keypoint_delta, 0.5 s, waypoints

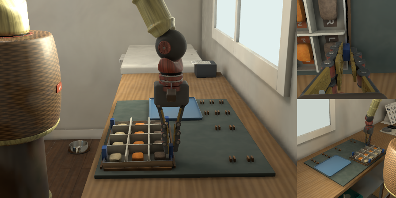R 55 424 995, 0 100 -1, 100 0 0, 12. Camera 487, -1 28 96, 100 2 0

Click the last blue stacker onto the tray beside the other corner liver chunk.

R501505500485500502513500502
